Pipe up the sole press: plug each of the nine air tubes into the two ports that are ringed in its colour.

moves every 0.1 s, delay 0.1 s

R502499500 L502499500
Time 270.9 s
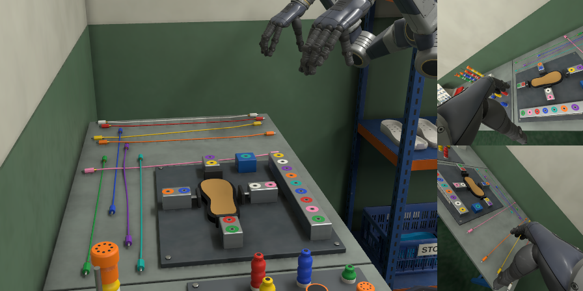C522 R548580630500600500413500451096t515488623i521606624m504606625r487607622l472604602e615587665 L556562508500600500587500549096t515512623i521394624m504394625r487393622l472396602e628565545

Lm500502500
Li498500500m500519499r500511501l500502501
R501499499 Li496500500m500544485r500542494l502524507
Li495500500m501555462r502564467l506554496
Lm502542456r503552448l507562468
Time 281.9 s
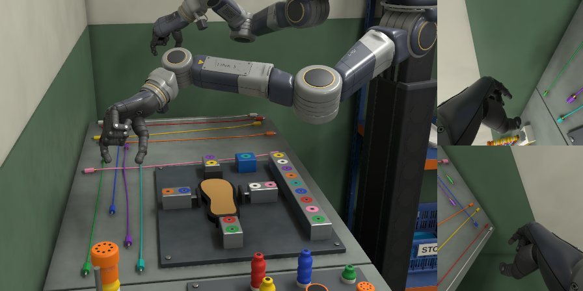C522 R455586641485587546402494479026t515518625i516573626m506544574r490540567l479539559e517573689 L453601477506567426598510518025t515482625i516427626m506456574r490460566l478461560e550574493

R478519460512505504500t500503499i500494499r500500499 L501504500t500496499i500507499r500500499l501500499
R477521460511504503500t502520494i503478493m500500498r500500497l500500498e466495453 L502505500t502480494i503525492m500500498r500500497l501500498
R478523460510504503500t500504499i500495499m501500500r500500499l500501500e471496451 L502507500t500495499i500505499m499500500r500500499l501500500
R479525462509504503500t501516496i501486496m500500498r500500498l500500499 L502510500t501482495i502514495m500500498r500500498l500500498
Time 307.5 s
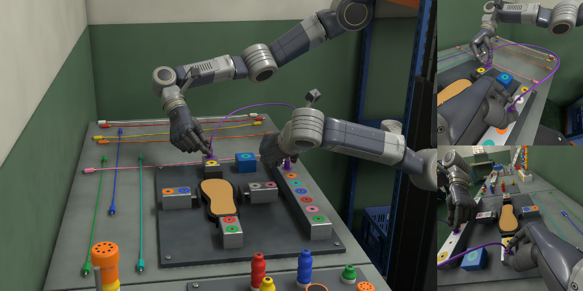C522 R492632558567574490480504402000t512536624i516558625m507545562r490543556l478542551e529589625 L542629539537574556585496448011t515471625i515435625m506456571r490461565l479462558e617617496

Li500501500m500500502r500499501l500499501
Lm500500502
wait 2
R502503500t502511497i502489496 L501501500
R501501499t500499500i500499500
R502500499t500499500i500502500 L501500500
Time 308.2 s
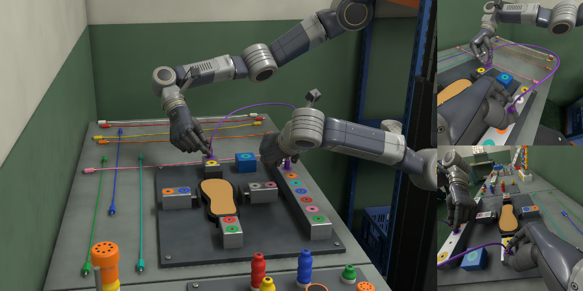C522 R492631558567574490480505402002t512535624i517559625m507545562r490543556l478542551e529589625 L542629539537574556585496448011t515471624i515435625m506456574r490460566l478461559e617617497

R500497500t500498500i499503500 L500496499
R492487502t500497500i499504500 L496486492
R484474504t501495500i499505500m500500502r500499502l500499502 L492475485
R486463504t502495500i499503500m500497504r500497503l500498504 L492466487
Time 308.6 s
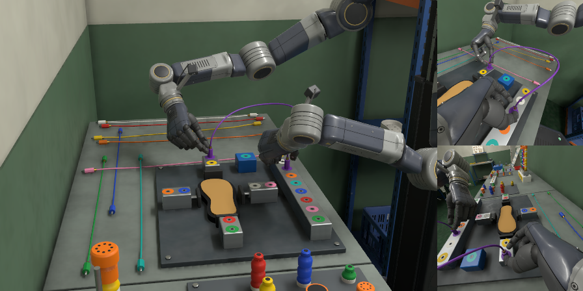C522 R489628559567574490480505402006t512532624i516562625m507545562r490543556l478542551e528587624 L540625537537574556585496448011t515471624i515435625m506456574r490460566l478461559e615616495

R493455502m500500506r500498506l500499503 L496460493
R498450501t502499500m500498506r500499503l501498503 L500456497e484483485
R501451501m500500507r500500502l501498503 L501459500e485483486
R502469501r500500502 L501475500
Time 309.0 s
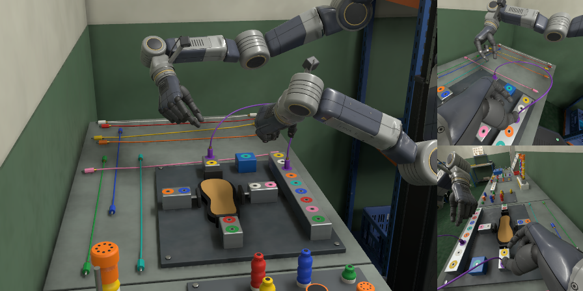C522 R486608559567574490480505402010t514528624i515565625m507543569r490540561l478539555e524579624 L538607534537574556585496448011t515471624i515435625m506456574r490460566l478461559e608609489

R502490500m500501504l501500502
Rr500500502 L501500500
Rr500500502l500500501
Rr500500502l500500501
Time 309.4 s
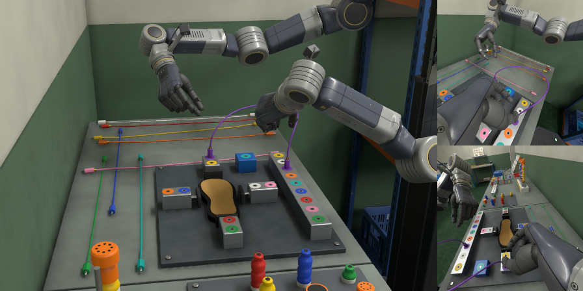C522 R486603559567574490480505402010t515529624i515565625m507543574r490540563l479538558e523576625 L538603534537574556585496448011t515471624i515435625m506456574r490460566l478461559e606606487

Rr500500502l500500501
Rr500500502
R502499501l500501501 L502500501
hold
R502500500
R502500500
hold
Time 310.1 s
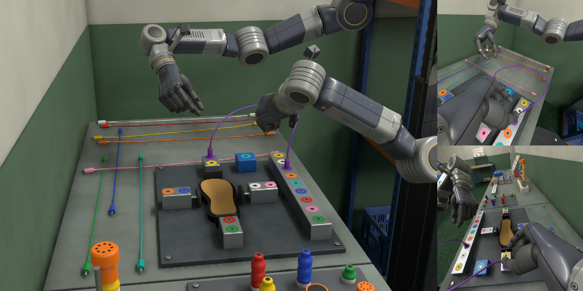C522 R486603559567574490480505402011t515529624i515565625m507543574r490540566l478539560e523576625 L538603534537574556585496448011t515471624i515435625m506456574r490460566l478461559e606607487

R502497500 L501497500
R502491500e499488499 L501491500e499491500
R502483501e499479499 L501484500e499483500
R502477501e499475498 L501478501e499478500
